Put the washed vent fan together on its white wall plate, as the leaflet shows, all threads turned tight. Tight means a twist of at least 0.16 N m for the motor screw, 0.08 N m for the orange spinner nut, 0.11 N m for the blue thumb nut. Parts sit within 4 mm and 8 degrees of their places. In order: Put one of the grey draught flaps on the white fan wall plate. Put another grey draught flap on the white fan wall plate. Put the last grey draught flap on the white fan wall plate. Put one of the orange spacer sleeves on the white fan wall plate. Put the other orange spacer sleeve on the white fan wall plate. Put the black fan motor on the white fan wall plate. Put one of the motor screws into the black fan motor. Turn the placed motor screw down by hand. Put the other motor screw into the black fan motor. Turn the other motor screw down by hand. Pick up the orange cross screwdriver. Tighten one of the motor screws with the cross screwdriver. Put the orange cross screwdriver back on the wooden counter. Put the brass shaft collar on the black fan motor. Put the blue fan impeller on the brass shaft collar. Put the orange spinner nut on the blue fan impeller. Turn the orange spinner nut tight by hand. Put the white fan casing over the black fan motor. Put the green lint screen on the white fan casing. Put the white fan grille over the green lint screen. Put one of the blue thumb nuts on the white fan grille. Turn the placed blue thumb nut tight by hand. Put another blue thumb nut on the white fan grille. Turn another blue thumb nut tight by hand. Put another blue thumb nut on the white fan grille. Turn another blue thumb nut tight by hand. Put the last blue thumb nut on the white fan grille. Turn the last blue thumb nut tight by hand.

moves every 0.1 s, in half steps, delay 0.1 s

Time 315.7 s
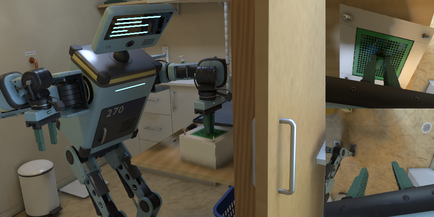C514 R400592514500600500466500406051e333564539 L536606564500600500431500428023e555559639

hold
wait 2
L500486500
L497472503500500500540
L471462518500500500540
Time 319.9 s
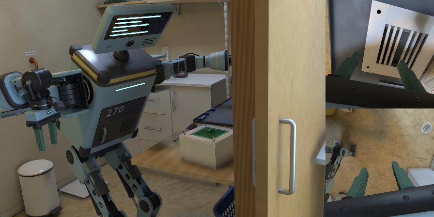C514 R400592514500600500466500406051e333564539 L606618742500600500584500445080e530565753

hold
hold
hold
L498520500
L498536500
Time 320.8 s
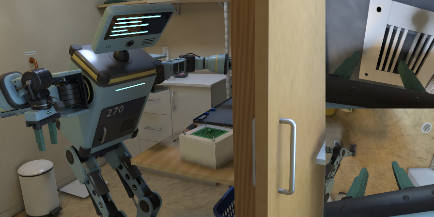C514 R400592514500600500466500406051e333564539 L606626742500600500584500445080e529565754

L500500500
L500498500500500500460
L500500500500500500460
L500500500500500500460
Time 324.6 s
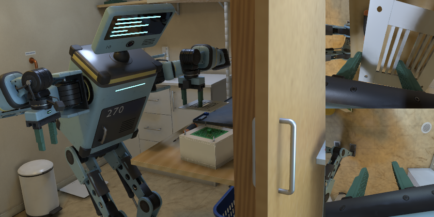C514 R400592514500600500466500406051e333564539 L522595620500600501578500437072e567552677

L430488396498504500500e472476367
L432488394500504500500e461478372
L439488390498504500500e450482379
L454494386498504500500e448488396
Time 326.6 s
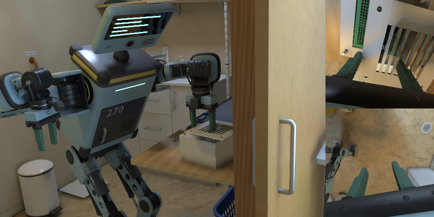C514 R400592514500600500466500406051e333564539 L528598553500600500573500431072e545553628

L483504564
L484508552
L489512536
L494512518
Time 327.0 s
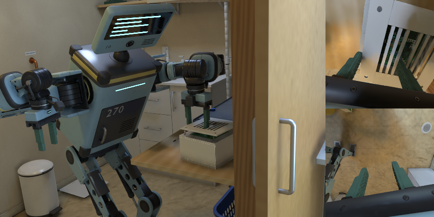C514 R400592514500600500466500406051e333564539 L525599566500600500573500431072e553554637

L500508506
L500504502
L500504500
L500508500
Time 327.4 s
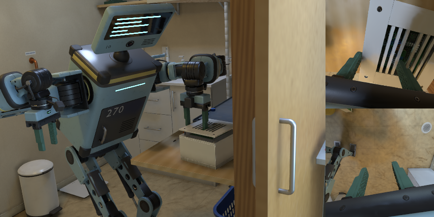C514 R400592514500600500466500406051e333564539 L524601568500600500573500431072e554555639

L500510500
hold
hold
hold
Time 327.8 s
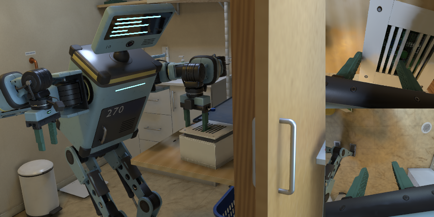C514 R400592514500600500466500406051e333564539 L524603568500600500573500431072e554556639

L500514500
L500528500
L500522500
hold
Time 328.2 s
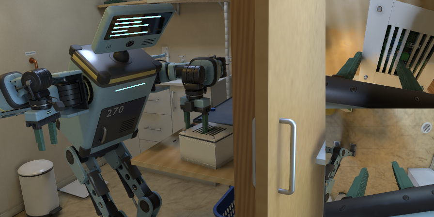C514 R400592514500600500466500406051e333564539 L524606568500600500573500431072e554557639

hold
L500504500500500500510
L500504500500500500506
hold
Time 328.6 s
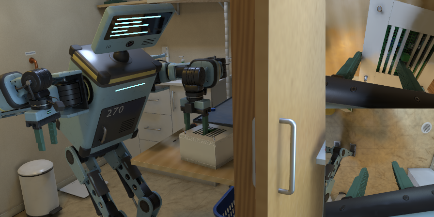C514 R400592514500600500466500406051e333564539 L524606568500600500573500431080e554558639

hold
hold
hold
L502488500
L503474503e499478502
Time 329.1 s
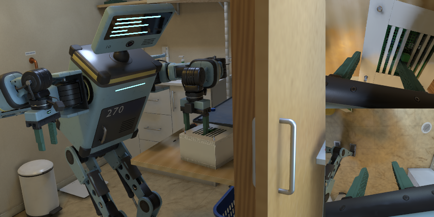C514 R400592514500600500466500406051e333564539 L524606568500600500573500431078e555558639

Re500502500 L516456521500502500500
L531448548500506500460
L550462574500514500460
L562478589498524500466e543490596
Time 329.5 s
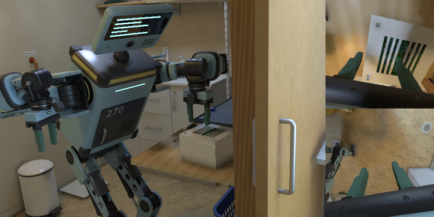C514 R400592514500600500466500406051e333564539 L529597575500600500570500429063e557554644

L567500601500532502500
L567508601502538501500
L565514599502542501500
L565516599500544500500
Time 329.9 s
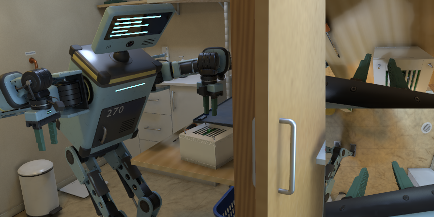C514 R400592514500600500466500406051e333564539 L545597598500600500547500412036e566556672

L567520599500546500500
L567522599502548500500
L565524599502550501500e492514605
L564524597500550502500e484510605
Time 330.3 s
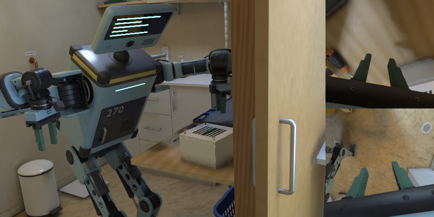C514 R400592514500600500466500406051e333564539 L559602619500600500514500401036e567560695

L566524597500550500500
L566526597500550500500
L564528597502548500500
L564528595502544500500
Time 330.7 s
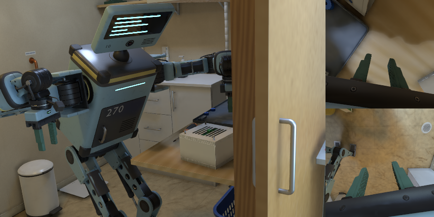C514 R400592514500600500466500406051e333563539 L573608640500600500478500402036e561563716

L564530595500542500500
L564530595500538500500
L560532590500532500500
L556536583500526500500
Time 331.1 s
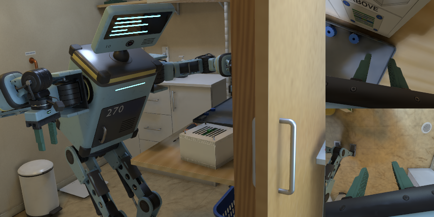C514 R400592514500600500466500406051e333563539 L585613658500600500455500411036e555565727

L544536565500516500500
L530534546502508500500
L516522523
L506508507
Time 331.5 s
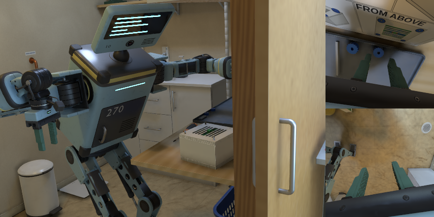C514 R400592514500600500466500406051e333563539 L594621670499600500445500416036e550566734

hold
hold
hold
L500518500
L498534500
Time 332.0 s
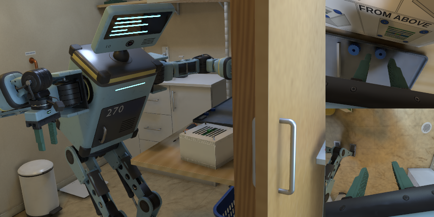C514 R400592514500600500466500406051e333563539 L594621671500600500445500416036e550565734

L498538500
L500530498
L500518498
L500506500
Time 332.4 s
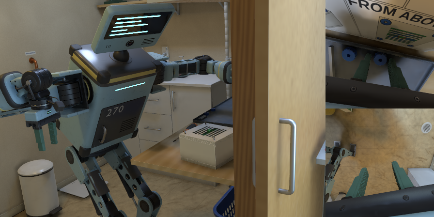C514 R400592514500600500466500406051e333563539 L593629670500600500445500416036e550567734

hold
L500500500500500500464
hold
hold
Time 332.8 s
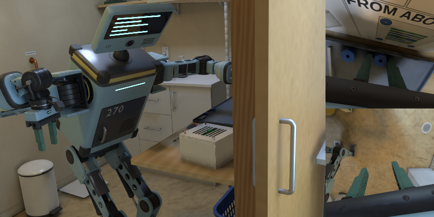C514 R400592514500600500466500406051e333563539 L593629670500600500446500416025e550567734

hold
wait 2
L500492500
L497482497
L477466473
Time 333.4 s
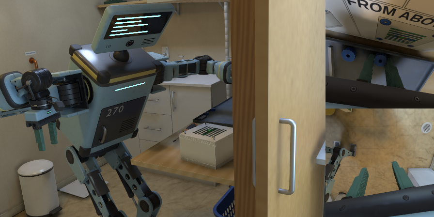C514 R400592514500600500466500406051e333563539 L593628670500600500446500416024e550567734

L454452448
L436446426
Re500500502 L427450416500496500500e527492460
L421454411500472500500e534488448
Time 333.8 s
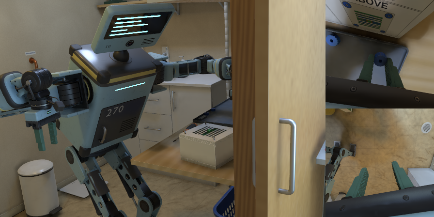C514 R400592514500600500466500406051e333563539 L581617656500600500446501416024e554566729

L424458414500442500500
L433466424500424500500
L442470434498416500500
L448474441498412500500
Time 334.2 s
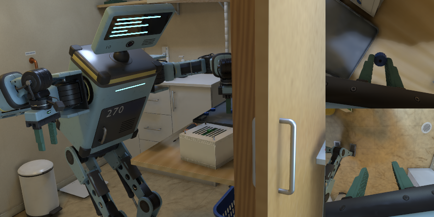C514 R400592514500600500466500406051e333564539 L567610641501600501486501401024e560564719

L448476443500410500500e521484445
L453478446500408500500
L454478448500406500500
L454478450500404500500
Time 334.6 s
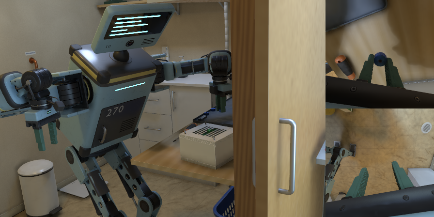C514 R400592514500600500466500406051e333564539 L557604630500600500550500413024e564561707

L456478449500404498500e512480441
L458480451500406500500e508476444
L459480453500406500500
L459480453500404500500
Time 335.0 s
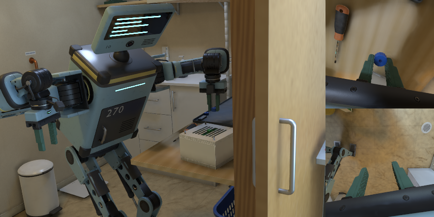C514 R400592514500600500466500406051e333564539 L547600619500600500594500466024e567558694

L461482454500404498500
Re502500500 L461480454500404498500e498474443
L463480452500406500500e494468446
L466480449500406500500
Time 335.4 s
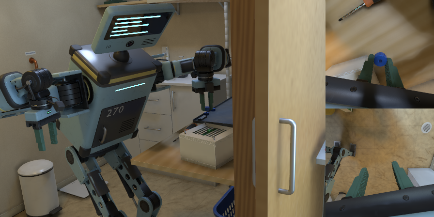C514 R400592514500600500466500406051e333564539 L538595608500600500590500543024e566551679

L470482446500406500500
L479482443500406498500
L489484439500406498500
L500486436500404498500
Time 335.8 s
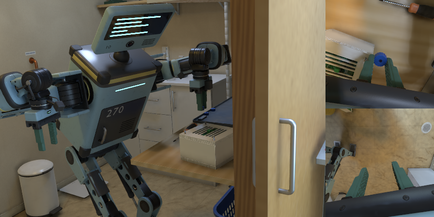C514 R400592514500600500466500406051e333564539 L533592597500600500549500587024e565547669

L512490435500404500500e481478451
L527492435498404500500e480478455
L540496438498406499500
L554500443500406498500
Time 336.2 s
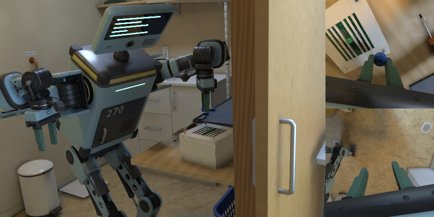C514 R400592514500600500466500406051e333564539 L537589583499600500480500598024e561543658

L562502445500406498500
L571504447500410498500
L574508450500420498500
L566508460500436498500
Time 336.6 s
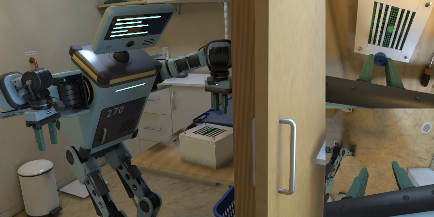C514 R400592514500600500466500406051e333564539 L552590570499600500419499558024e556543647

L550506471500456498500
L530502482500476498500
hold
hold
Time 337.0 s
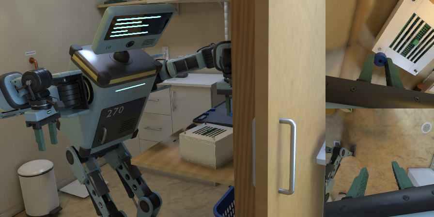C514 R400592514500600500466500406051e333564539 L560591566500600500408500539024e554544642

hold
L500522500
L500542500
L500544502
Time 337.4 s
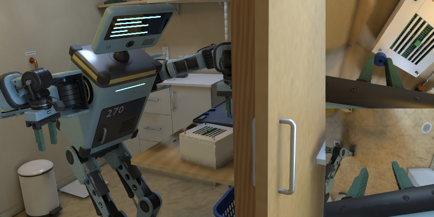C514 R400592514500600500466500406051e333564539 L559595566500600500408500540024e555546643

L500534500
L500522500
L500512500
L500510500
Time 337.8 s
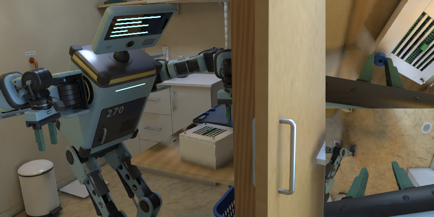C514 R400592514500600500466500406051e333564539 L560600566500600500408500540024e555548643

L500510500
L500506500
hold
hold
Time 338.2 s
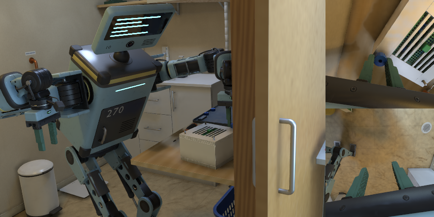C514 R400592514500600500466500406051e333564539 L560602566500600500408500540024e556549643

hold
L500508500
L500516500
L500514500
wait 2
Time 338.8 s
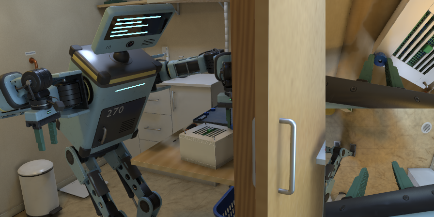C514 R400592514500600500466500406051e333564539 L560603566500600500408500540024e556550643

L501504498500548500500
L503502497500596500500
L503502497500616502500
L501502498500618502500e500504498
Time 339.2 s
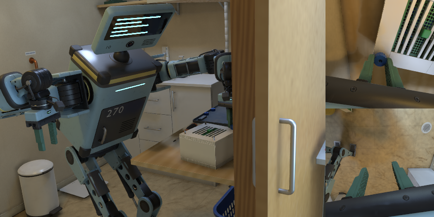C514 R400592514500600500466500406051e333564539 L560603565500600500443500582024e556551643

L501502496500618502500
L501502496500616502500
L499502496500618502500
L499502496500616500500
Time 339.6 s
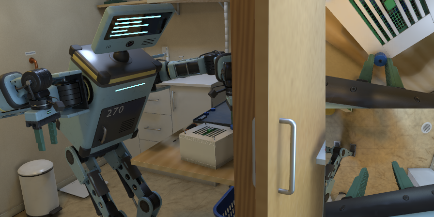C514 R400592514500600500466500406051e333564539 L560603565500600500514500599024e556552642

L497502497500618500500
L498502499500618502500
L498502499500618502500
L498502499500616502500
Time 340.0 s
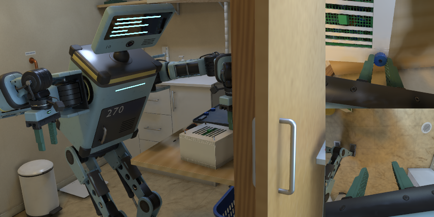C514 R400592514500600500466500406051e333564539 L560603564500600500585500552024e556554641

L496502501500616502500
L496502501500618500500e500496502
L497502503500618502500
L499502502500618502500
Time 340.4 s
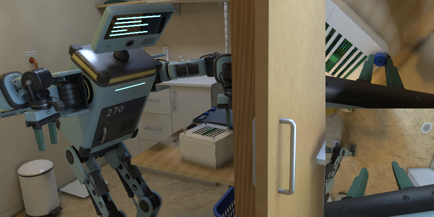C514 R400592514500600500466500406051e333564539 L559603564500600500595500469024e555554641

L499502502502618500500
L499502504502616500500
L499502504500616502500
L501502504500616502500
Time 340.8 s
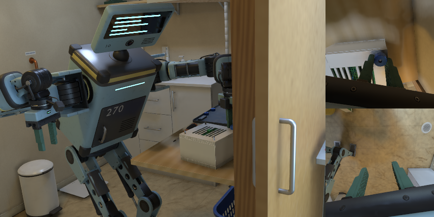C514 R400592514500600500466500406051e333563539 L558603564500600500538499408024e556555642

L501502504502618501500
L503502503502618500500
L503502503500616500500
L503502503500616502500
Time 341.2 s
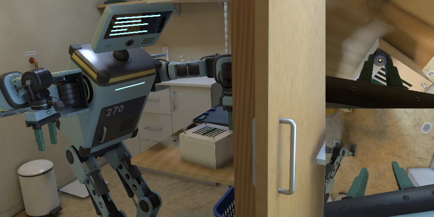C514 R400592514500600500466500406051e333563539 L558603565500600500454500411024e556556642

L504500501502618501500
L504500501500610500500
L502500500500568500500
L502500500500524500500
